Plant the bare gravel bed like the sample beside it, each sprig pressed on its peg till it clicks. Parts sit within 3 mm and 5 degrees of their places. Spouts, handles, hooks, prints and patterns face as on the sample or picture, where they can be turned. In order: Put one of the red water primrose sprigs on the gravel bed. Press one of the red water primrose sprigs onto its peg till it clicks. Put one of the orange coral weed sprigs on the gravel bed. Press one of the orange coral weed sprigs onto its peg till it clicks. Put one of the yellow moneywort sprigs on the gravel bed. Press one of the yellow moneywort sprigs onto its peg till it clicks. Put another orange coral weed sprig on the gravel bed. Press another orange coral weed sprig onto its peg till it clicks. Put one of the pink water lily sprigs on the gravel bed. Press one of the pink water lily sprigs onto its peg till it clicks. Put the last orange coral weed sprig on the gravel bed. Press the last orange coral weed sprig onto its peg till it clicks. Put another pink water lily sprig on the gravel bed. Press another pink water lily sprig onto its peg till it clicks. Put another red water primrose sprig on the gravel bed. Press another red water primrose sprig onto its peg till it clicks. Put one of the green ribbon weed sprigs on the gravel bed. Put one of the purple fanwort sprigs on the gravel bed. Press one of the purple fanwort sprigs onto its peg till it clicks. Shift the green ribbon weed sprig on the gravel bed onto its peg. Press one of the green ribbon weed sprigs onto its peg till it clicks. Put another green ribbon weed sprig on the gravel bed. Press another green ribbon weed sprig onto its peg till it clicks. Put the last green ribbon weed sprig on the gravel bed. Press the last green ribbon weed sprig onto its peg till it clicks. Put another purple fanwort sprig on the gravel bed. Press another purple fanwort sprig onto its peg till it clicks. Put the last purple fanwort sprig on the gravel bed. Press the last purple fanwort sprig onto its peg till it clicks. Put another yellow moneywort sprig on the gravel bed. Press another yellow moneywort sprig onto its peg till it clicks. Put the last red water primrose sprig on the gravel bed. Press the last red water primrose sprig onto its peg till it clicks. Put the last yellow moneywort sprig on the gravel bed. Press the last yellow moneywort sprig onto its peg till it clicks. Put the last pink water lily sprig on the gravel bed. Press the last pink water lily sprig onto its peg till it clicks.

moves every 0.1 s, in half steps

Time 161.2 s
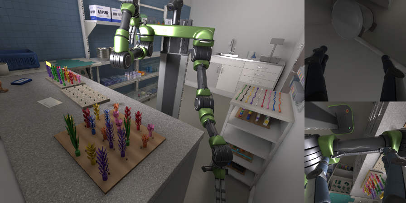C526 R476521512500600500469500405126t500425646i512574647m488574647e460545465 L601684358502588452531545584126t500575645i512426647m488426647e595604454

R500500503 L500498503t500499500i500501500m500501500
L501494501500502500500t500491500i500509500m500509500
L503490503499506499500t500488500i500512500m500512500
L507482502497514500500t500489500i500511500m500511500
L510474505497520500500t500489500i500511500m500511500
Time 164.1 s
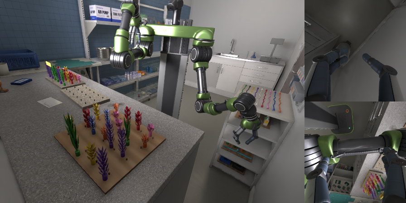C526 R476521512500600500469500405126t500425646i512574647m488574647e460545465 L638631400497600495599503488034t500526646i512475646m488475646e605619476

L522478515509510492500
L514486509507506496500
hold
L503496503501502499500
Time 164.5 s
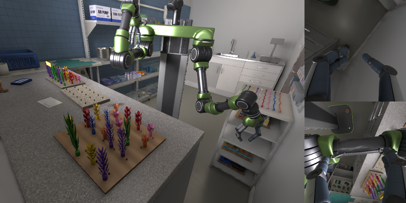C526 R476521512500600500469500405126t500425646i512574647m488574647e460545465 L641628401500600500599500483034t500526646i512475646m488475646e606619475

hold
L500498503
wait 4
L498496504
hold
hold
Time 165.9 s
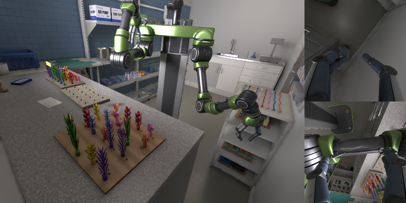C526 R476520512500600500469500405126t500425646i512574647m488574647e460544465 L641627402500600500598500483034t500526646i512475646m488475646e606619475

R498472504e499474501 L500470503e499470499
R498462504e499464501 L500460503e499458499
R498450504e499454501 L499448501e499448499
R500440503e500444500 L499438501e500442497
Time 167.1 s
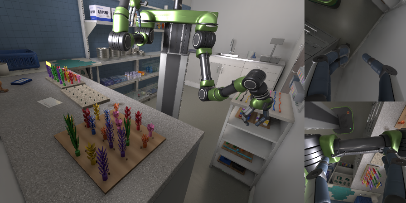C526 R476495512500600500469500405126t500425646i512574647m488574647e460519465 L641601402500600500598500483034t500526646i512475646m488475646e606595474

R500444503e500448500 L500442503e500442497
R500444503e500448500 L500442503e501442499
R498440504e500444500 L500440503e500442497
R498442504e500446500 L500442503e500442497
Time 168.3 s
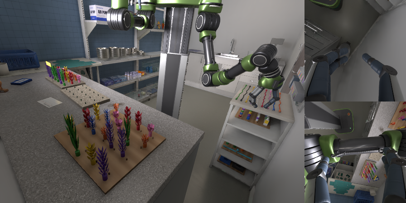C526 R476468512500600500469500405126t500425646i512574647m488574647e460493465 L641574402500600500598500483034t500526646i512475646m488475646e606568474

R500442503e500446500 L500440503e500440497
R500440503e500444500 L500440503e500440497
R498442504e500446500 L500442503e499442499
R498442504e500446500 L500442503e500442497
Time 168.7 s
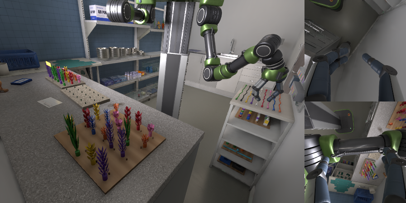C526 R476459512500600500469500405126t500425646i512574647m488574647e460483465 L641565402500600500598500483034t500526646i512475646m488475646e606559474

R498444504e500448500 L500442503e499442499
R498444504e500448500 L497442503e499442499
R498448504e500452500 L497444503e500442500
R500454503e501458501 L497452503e498444504
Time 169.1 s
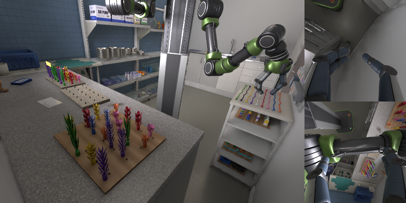C526 R476450512500600500469500405126t500425646i512574647m488574647e460475465 L641557402500600500598500483034t500526646i512475646m488475646e606550474

R500462503e501468501 L500462503e498454504
R500474503 L500474503e499468501
R498484504 L500484503
hold
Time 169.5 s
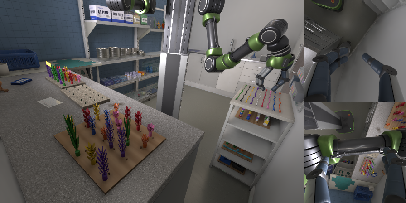C526 R476447512500600500469500405126t500425646i512574647m488574647e460470465 L641553402500600500598500483034t500526646i512475646m488475646e606544475

hold
hold
hold
E502501
E518506
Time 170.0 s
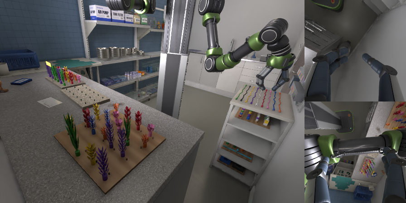C526 R476446512500600500469500405126t500425646i512574647m488574647e460470465 L641553401500600500598500483034t500526646i512475646m488475646e606544475

E546516
E581527
R500500503 E610538
E628544
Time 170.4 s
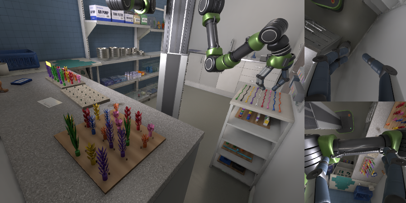C526 R476446512500600500469500405126t500425646i512574647m488574647e460470465 L641553401500600500598500483034t500526646i512475646m488475646e606544475

E630544
E616539
E587529
hold
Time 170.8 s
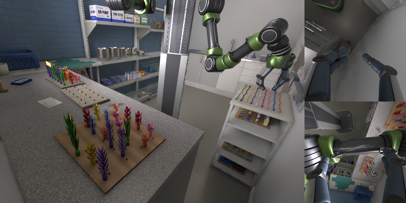C526 R476446512500600500469500405126t500425646i512574647m488574647e460470465 L641553401500600500598500483034t500526646i512475646m488475646e606544475

hold
hold
hold
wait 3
B500500499
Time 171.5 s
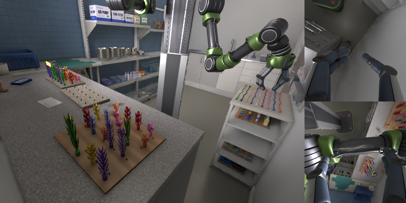C526 R476446512500600500469500405126t500425646i512574647m488574647e460470465 L641553401500600500598500483034t500526646i512475646m488475646e606544475

B502500493
B505499482
B508498470
B510497460
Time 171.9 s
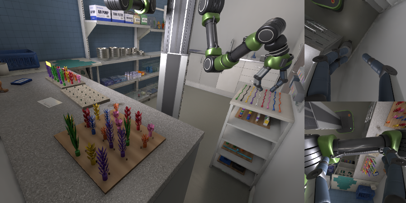C526 R474446514500600500464500407126t500425646i512574647m488574647e455470468 L633553396500600500598500478034t500526646i512475646m488475646e601544471

B513497450
B515496442
B516496435
B518495429
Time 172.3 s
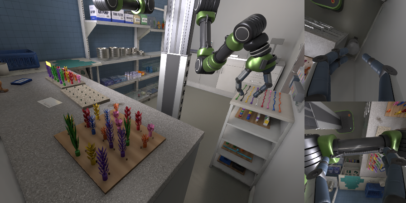C526 R463446522500600500449500414126t500425646i512574647m488574647e438470480 L601553378500600500592500462034t500526646i512475646m488475646e582544458

B519495424
B520494421
B520494420
B520494421
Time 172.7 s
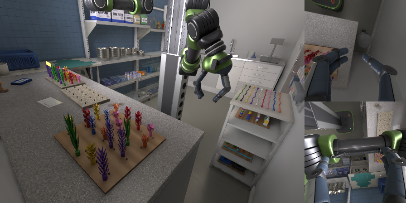C526 R453446535500600500430500428126t500425646i512574647m488574647e418470501 L553553364500600500581500441034t500526646i512475646m488475646e553544445

B519495424
B518495428
B516495434
B515496441
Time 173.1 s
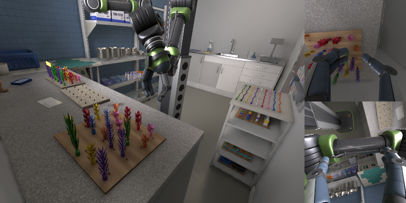C526 R445446550500600500417500445126t500425646i512574647m488574647e404470524 L506553361500600500566500425034t500526646i512475646m488475646e525544441

B513497449
B511498459
B508498469
B505499480
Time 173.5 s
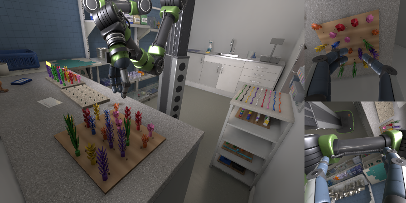C526 R443446560500600500410500456126t500425646i512574647m488574647e398470538 L478552364500600500556500417034t500526646i512475646m488475646e507544441

B502499491
hold
hold
hold
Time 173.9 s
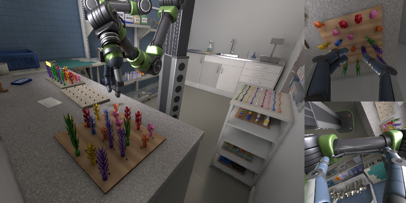C526 R443446561500600500409500458126t500425646i512574647m488574647e398470540 L475552365500600500555500416034t500526646i512475646m488475646e505544441

hold
hold
hold
hold
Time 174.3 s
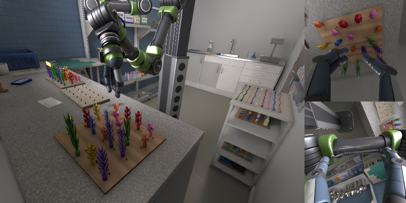C526 R443446561500600500409500458126t500425646i512574647m488574647e398470540 L475553365500600500555500416034t500526646i512475646m488475646e505544441

hold
L505486503
L508476506500504500500
L517476512500512500500
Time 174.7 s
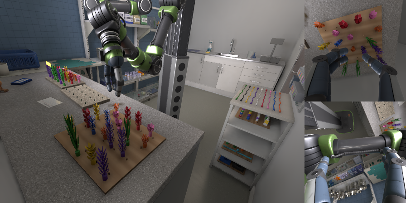C526 R443446561500600500409500458126t500425646i512574647m488574647e398470540 L476551365500600500554500416034t500526646i512475646m488475646e505544440

L528486518500520500500
L537500524500530500500
L543510527500538500500
L544516526500544500500
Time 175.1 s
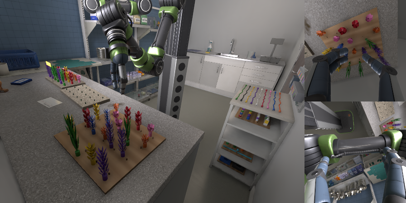C526 R443446561500600500409500458126t500425646i512574647m488574647e398470540 L480550368500600500542500409034t500526646i512475646m488475646e509546444

L544520526500546500500
L544522526500548500500
L546526527498548501500
L544532529498548501500
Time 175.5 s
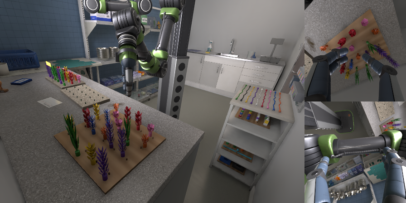C526 R443446561500600500409500458126t500425646i512574647m488574647e398470540 L487554372500600500518500402034t500526646i512475646m488475646e515550451

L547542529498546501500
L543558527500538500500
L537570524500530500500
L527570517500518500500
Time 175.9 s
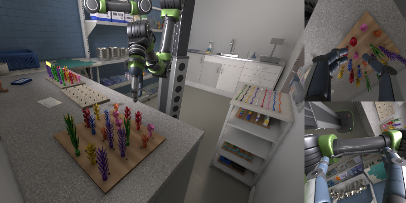C526 R443446561500600500409500458126t500425646i512574647m488574647e398470540 L494562376500600500495500400034t500526646i512475646m488475646e522554460

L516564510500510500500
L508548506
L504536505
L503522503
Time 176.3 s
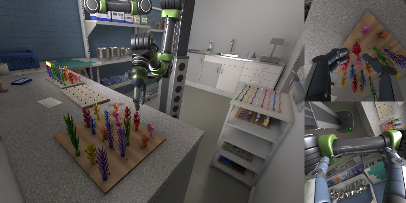C526 R443446561500600500409500458126t500425646i512574647m488574647e398470540 L496571377500600500491500400034t500526646i512475646m488475646e525555466

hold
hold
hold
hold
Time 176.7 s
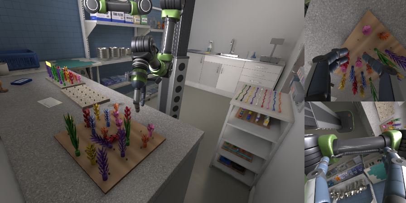C526 R443446561500600500409500458126t500425646i512574647m488574647e398470540 L496573377500600500491500400034t500526646i512475646m488475646e525555467

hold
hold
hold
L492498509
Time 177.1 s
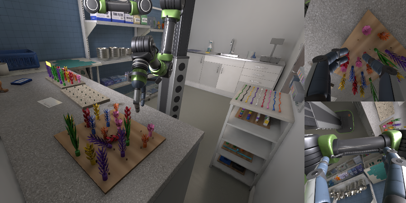C526 R443446561500600500409500458126t500425646i512574647m488574647e398470540 L496573377500600500491500400034t500526646i512475646m488475646e525555467

L478496518
L458496531500498500500
L443496541
L440498544500496500500
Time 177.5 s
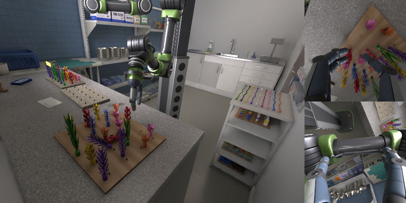C526 R443446561500600500409500458126t500425646i512574647m488574647e398470540 L490573380500600500492500400034t500526646i512475646m488475646e525555468

L445498540
L462504529
L477508519
hold
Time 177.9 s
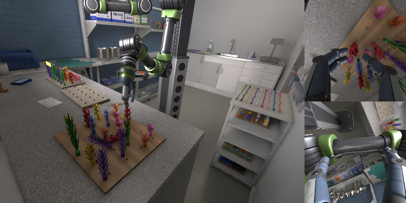C526 R443446561500600500409500458126t500425646i512574647m488574647e398470540 L483573385500600500493500400034t500526646i512475646m488475646e524555470

L497506505
hold
hold
hold
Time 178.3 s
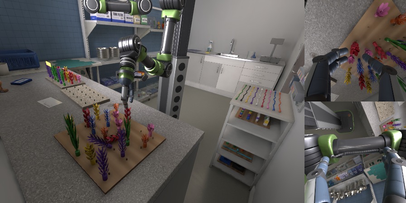C526 R443446561500600500409500458126t500425646i512574647m488574647e398470540 L482574386500600500493500400034t500526646i512475646m488475646e524555470

hold
L502512499
L503528497
L503542497
L502546499t500495500i500503501m500503501
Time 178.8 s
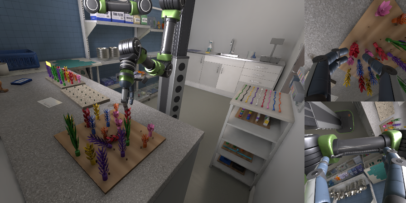C526 R443446561500600500409500458126t500425646i512574647m488574647e398470540 L482577385500600500493500400034t500526646i512475646m488475646e525556471

L503540500i500509501m500509501
L501530502t500495500i500504500m500504500
L501518502t500495500i500506500m500506500
L501510502t500497499i500502499m500502499
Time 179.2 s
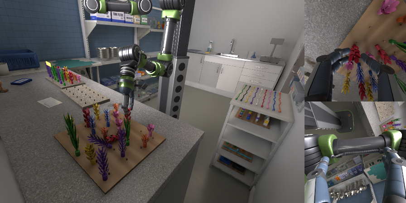C526 R443446561500600500409500458126t500425646i512574647m488574647e398470540 L482583385500600500493500400023t500520646i512481647m488481647e526556473

Lt500495498i500505499m500505499
Lt500493497i500505498m500506498
Lt500494498
Li500505498
hold
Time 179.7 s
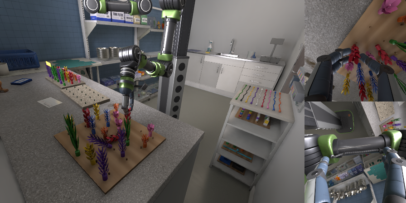C526 R443446561500600500409500458126t500425646i512574647m488574647e398470540 L482583385500600500493500400019t500518645i512483646m488482646e526556473

Li500504499
L501498502
L501486502
L501470502
L497446505
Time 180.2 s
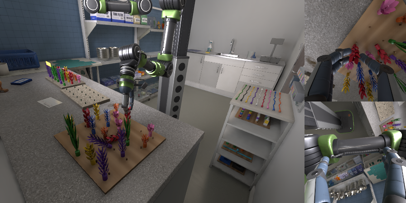C526 R443446561500600500409500458126t500425646i512574647m488574647e398470540 L482581385500600500493500400018t500518645i512483646m488483646e526556472

L489428514
L468416531
L446414551
L422426572
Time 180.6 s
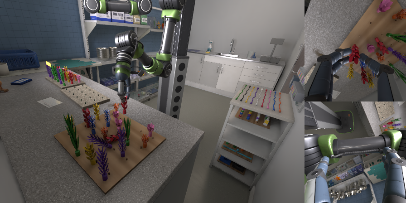C526 R443446561500600500409500458126t500425646i512574647m488574647e398470540 L477569390500600500493500400017t500518645i512483646m488483646e523555469

L405442586i500504499
L393462597
L389476601
L386486604
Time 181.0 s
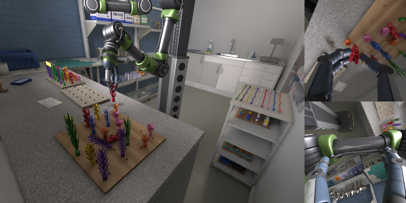C526 R443446561500600500409500458126t500425646i512574647m488574647e398470540 L460563405500600500493500400017t500518645i512484646m488483646e518555468

L386492604503502500500
L386494604
L386496604
L384494605
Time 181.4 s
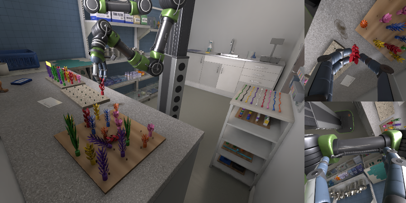C526 R443446561500600500409500458126t500425646i512574647m488574647e398470540 L442562421501600500492500400017t500518645i512484646m488483646e510553469

L384494605501502502500
L384494605m500505499
L386496604
L387496602503502500500t500495499
